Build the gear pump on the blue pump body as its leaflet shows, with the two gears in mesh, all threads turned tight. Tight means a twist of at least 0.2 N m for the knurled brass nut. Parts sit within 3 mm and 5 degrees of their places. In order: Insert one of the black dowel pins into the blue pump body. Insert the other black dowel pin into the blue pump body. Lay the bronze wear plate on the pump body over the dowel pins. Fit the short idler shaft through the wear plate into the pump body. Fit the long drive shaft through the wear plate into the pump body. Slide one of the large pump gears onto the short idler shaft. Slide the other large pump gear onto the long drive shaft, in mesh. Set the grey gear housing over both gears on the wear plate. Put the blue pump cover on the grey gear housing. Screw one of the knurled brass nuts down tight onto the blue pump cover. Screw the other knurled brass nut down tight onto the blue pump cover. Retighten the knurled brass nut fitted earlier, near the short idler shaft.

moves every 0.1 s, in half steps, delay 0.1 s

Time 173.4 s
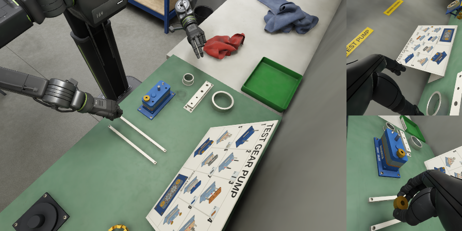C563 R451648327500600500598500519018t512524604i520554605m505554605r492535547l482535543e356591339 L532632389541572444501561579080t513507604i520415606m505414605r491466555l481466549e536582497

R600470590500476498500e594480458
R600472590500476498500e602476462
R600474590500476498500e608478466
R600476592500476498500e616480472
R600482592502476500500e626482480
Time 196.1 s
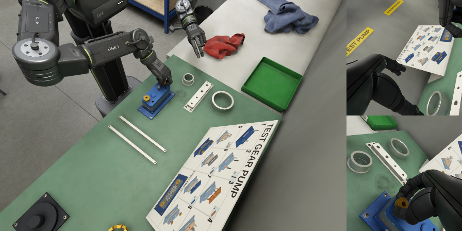C563 R496650367501600500588500452015t513526604i521551605m506556604r491536547l482535543e418588330 L533632390541572444501561579080t513507604i520415606m505414605r491466555l481466549e536582497

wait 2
Rt505521492i497491497m499493498
R498498496500502500500t502508498i499496499m500497499
Rt500499500i500501500m500501500
hold
Rt501499500i500502500m500502500
Rt500499500i500502500m500503500
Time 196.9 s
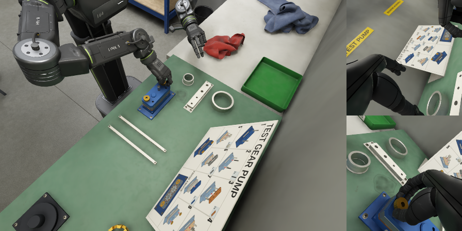C563 R496650367501600500587499451020t513523605i522552605m505557604r491536547l482535543e418588330 L533632389541572444501561579080t513507604i520415606m505414605r491466555l481466549e536582497

Rt500496499i500506499m500506500r500500501l500500501
Rt499493500i499509500m500506501r500499503l500498502
Rt499494500m500504501l501497503
Rt499497500m500500501r500498505l500499503
R498498502500496500500i499501500m500498500r500500503l500500502
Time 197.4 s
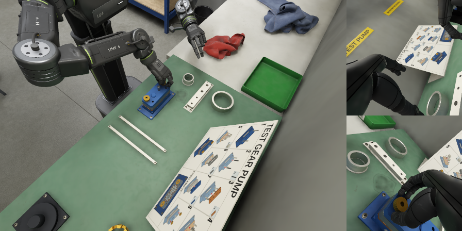C563 R496650367501600500587500451034t513516604i521561605m505564605r491535549l482533545e418588330 L533632389541572444501561579080t513507604i520415606m505414605r491466555l481466549e536582497

R498500502500474500500r500500503l500500501e488490498
R496500502500448500500r500500502l501500501
R496498500500426500500l501500501
R494498500500412500500r500500502l500500501
R496498498500408500500l500500501
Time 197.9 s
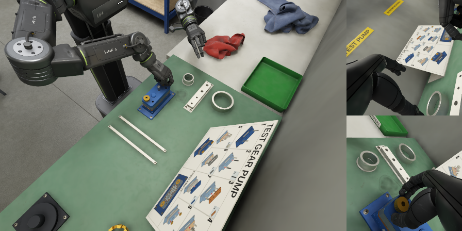C563 R496651367500600500596500473034t512516604i520562605m505562605r492534554l482533547e414586329 L533632389541572444501561579080t513507604i520415606m505414605r491466555l481466549e536582497

R496500498500406500500l500500501e480466498
R500498498500406498500r500499501l500500501
R502496498502410496500t500502500i500499500m500498500l500500502
R502494498502434496500t500504500i500496500m500496500
Rt500504500m500496500
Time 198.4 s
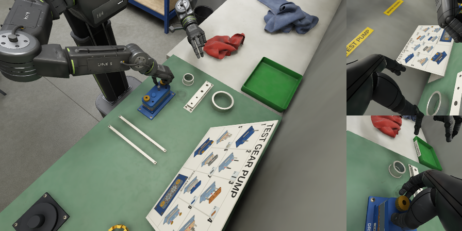C563 R495651366499600499592501539034t512516604i520562605m505562605r492534556l482533549e410581329 L533632389541572444501561579080t513507604i520415606m505414605r491466555l481466549e536582497

Rt500504500i500496500m500496500
R498498502500496500500t500504500i500496500m500496500
Ri500496500m500496500
Rt500504500i500496500m500501500
Rt500504500i500500501m500501500
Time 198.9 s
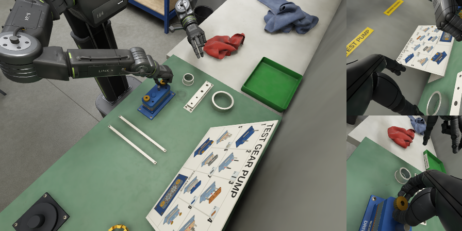C563 R495650366500600500584500554022t513522604i520556605m505557605r492534556l482533550e410582329 L533632389541572444501561579080t513507604i520415606m505414605r491466555l481466549e536582497

Rt501508498i499497499m500495498r500500499l501500499
Rt501515495i499492497m499491497r500500497l501500498
hold
Rt501516495i499491497m500491497r500500497l501500498
R498498500500502500500l500500498
R498498500500514500500t501517495m500491497r500500498l500500498
R498498502500530500500r500500498l500500498
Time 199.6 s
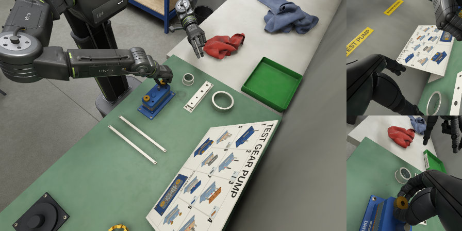C563 R495650366500600500585500553018t513525604i520555605m506556605r492533552l482533547e410583329 L533632389541572444501561579080t513507604i520415606m505414605r491466555l481466549e536582497

R498498502500544500500
R500498502500550498500t501517494i498491497m499490496r500500498l500501498
R500498502500552498500t502516495i498492498r500500498
R500498500500552498500t504517494i499492498r500501498l500501498
R500498500500552500500t506520492i499491497m500488495
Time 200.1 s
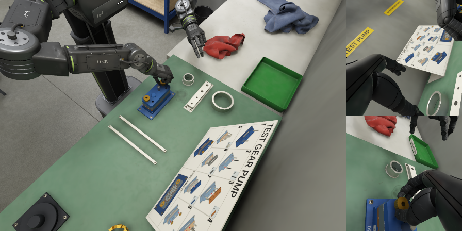C563 R495650367500600500597500524017t509525604i520553605m505556605r492533549l482534544e410580329 L533632389541572444501561579080t513507604i520415606m505414605r491466555l481466549e536582497

R500498498500552500500t508523491i498491497m499486494l500501499
R500498498500554500500t509524491i498491497m499485494r500501499
R500498498500554500500t510524491e522512504
R500498498500554500500
R500498498500552500500
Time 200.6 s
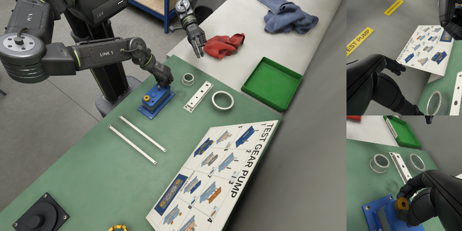C563 R496650367500600500599500487016t508525604i520551604m506556605r492535547l482535543e412584329 L533632390541572444501561579080t513507604i520415606m505414605r491466555l481466549e536582497

R498498498500538500500t512525490r499501499
R498498496
Rt514525489m498484493
hold
Rt515525489r500501500
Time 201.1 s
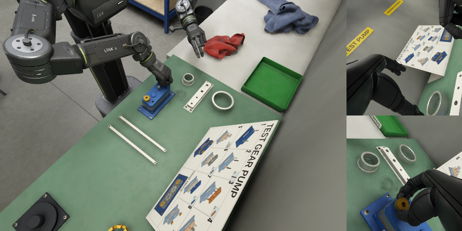C563 R496650367500600500595500468016t507525603i521550604m506556605r491536547l482535543e415585330 L533632389541572444501561579080t513507604i520415606m505414605r491466555l481466549e536582497

hold
R498498498498506500500
R500498498500516500500t514525490i497491497
R500498498500524500500
R500498498500530500500
R500498498500526500500t515525489e524498508
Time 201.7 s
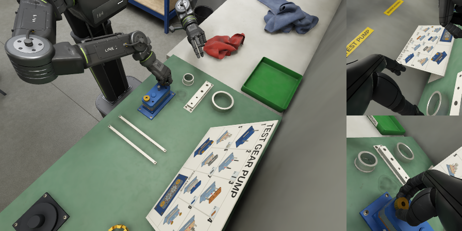C563 R496650367501600500592500462016t509525604i521551605m505556605r491536547l482535543e416586330 L533632389541572444501561579080t513507604i520415606m505414605r491466555l481466549e536582497

R498498498500518500500
hold
Rt516526489
hold
hold
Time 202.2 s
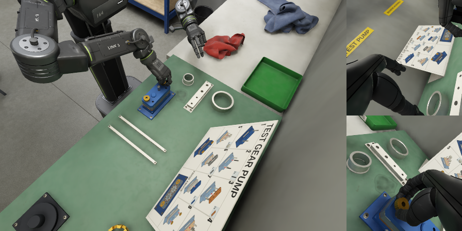C563 R496650367501600501588499452016t509525604i521550605m505556605r491536547l482535543e419585331 L533632389541572444501561579080t513507604i520415606m505414605r491466555l481466549e536582497

Rt510515496i498495498m500491497
Rt501501500i500499500m500499500
Rt500499500i500501500m500501500
Rt500499500i500502500m500501500
Rt501499500i500503500m500502500
Rt501499500i500502500m500503500
Rt503493500i500509500m500507500r500500501l500500501
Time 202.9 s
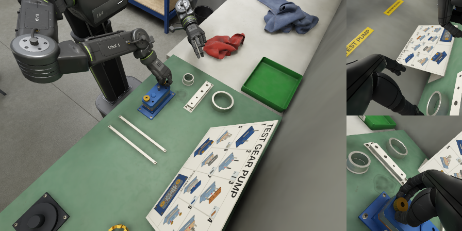C563 R496650367501600500587499451022t508522604i522554605m505558606r491536547l482535543e419585331 L533632389541572444501561579080t513507604i520415606m505414605r491466555l481466549e536582497

Rt503494500i499510500m500505500r500498505l500498504
R498500502t503496500i498507500m500502499r500499503l500499503
Ri498502500r500499505l501498504
R498490500m500499500r500499504l500500502
R494470496500494500500r500499504
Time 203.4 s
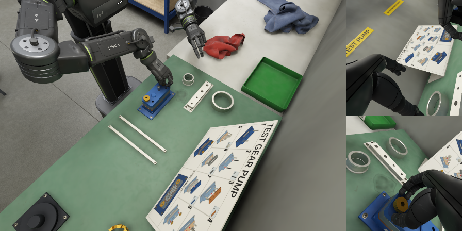C563 R496650367501600500587500451035t512516604i520563605m505563605r491535551l482534547e419585331 L533632389541572444501561579080t513507604i520415606m505414605r491466555l481466549e536582497

R486452486500482500500r500500502l500500501
R476446470498464502500r500500501
R464452456500448502500
R458468446500434500500l501500501
R454484442500426500500
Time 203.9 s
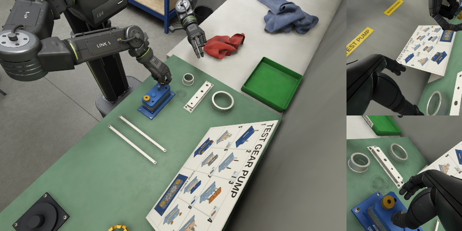C563 R493642363499600500594501467035t512516604i520563605m505562605r491534555l481533549e409581329 L533632389541572444501561579080t513507604i520415606m505414605r491466555l481466549e536582497

R452498438500424500500
R456504440500428498500
R460508446500434496500l500499501
R468508456500446498500e464508502
R474508468500458500500e484504502
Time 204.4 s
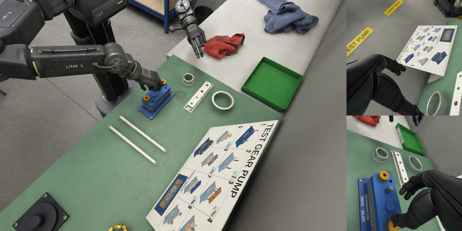C563 R483642350500600500598500518035t512516604i520563605m505562605r491534555l482533550e390582328 L532632389541572444501561579080t513507604i520415606m505414605r491466555l481466549e536582497

R484506480500472500500e490506500
R490504490e500504500
Re504500500
hold
hold
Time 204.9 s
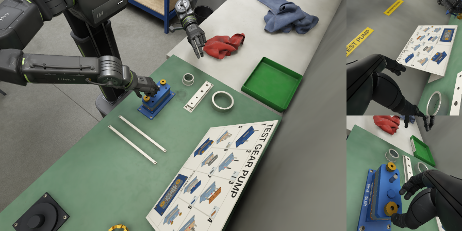C563 R480643345500600500593500538035t512516604i520563605m505562605r491534555l482532550e387583328 L533632389541572444501561579080t513507604i520415606m505414605r491466555l481466549e536582497

hold
R498506502
R496514502500498500500
R496520502
R496520504
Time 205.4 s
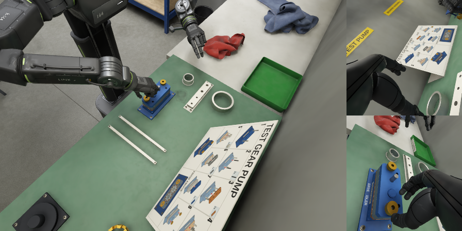C563 R480644345500600500593500538035t512516604i520563605m505562605r491534555l482532550e387583328 L533632389541572444501561579080t513507604i520415606m505414605r491466555l481466549e536582497

R496520504
R496520504
R496522502
R496520502t501502500i500498500m500497500
Rt501504500i500496500m500495500
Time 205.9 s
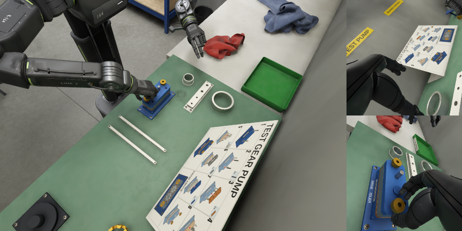C563 R479649345500600500592500539035t512516604i520563605m505562605r491534555l482532550e387585328 L533632389541572444501561579080t513507604i520415606m505414605r491466555l481466549e536582497

R498506502t500504500m500495500
Rt500504500i500496500m500495500
Rt500503500i500496500m500495500
Rt500503500i500496500m500500499
Rt500503500i500496500m500501499
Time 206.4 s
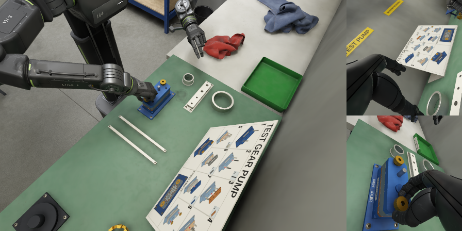C563 R479650346500600500592500539024t513521604i520557605m505557606r491534555l482532550e388585328 L533632389541572444501561579080t513507604i520415606m505414605r491466555l481466549e536582497

Rt500504500i500496500
Rt500504500i500501500
Rt500501500i500499500
Rt501509497i499494498m500495498r500500499l500501499
Rt502518494i498488497m500490497r500500497l501500498
Rt501516494i499490497m500491497l501500498
Rt501516495i499490497l501500498
R498498502500502500500r500500498l501500498
R500498502500516500500r500500498
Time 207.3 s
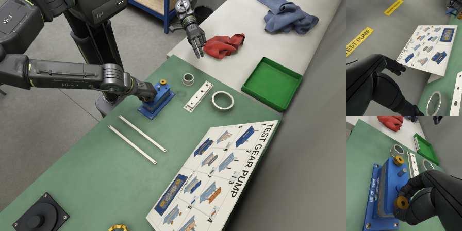C563 R479651346500600500592500539018t513525604i520554605m505556605r492534553l482533548e388585328 L533632389541572444501561579080t513507604i520415606m505414605r491466555l481466549e536582497

R500498502500532500500r500500498l500500498
R500498502498544500500
R500498502498550500500r500500498l500500498
R500498502500552500500
R500498502500552498500t505518494m499490497r500501498l500501498
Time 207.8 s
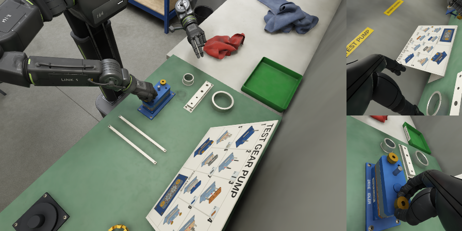C563 R479651346499600500598501518018t510525604i521553605m506557605r492533550l482533545e387584328 L532632389541572444501561579080t513507604i520415606m505414605r491466555l481466549e536582497

R500498500500552498500t507518494
R500498500500552498500t509521493i497491497m499489496
R500498500500554500500t509523491i497489496m500488495r500501499l500501499
R500498500500554500500t510524490i497488496m500488495
R500498500500554500500
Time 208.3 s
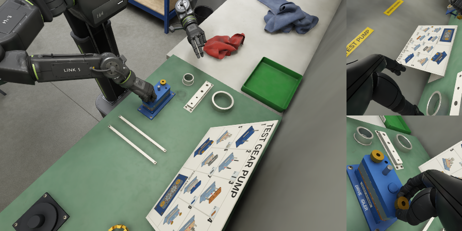C563 R479651346500600500598500480017t509526604i521553605m505556605r492535548l482534543e387586328 L533632389541572444501561579080t513507604i520415606m505414605r491466555l481466549e536582497

R500498500500550500500t511524490r500501499l500501500e532502498
R500498500500536500500
Rt513524490m499487495
hold
Rt515525490
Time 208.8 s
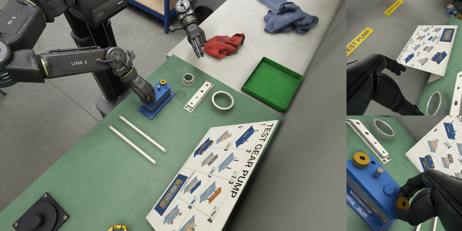C563 R480651346500600500588500452016t507526603i521551605m505556605r492536547l481535543e392587327 L533632389541572444501561579080t513507604i520415606m505414605r491466555l481466549e536582497

hold
Rt516525489
R498498498500506500500
R498498498500516500500t517526489
R500498498500524500500
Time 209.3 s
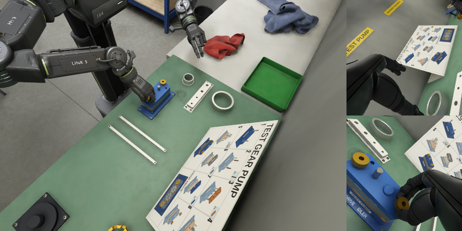C563 R480651346500600500587500451016t508526604i521552605m505556605r492536547l481535543e392587327 L533632389541572444501561579080t513507604i520415606m505414605r491466555l481466549e536582497

R500498500500530500500t517526489i496488495
R500498500500526500500
hold
hold
Rt513527488i497486495m500485494
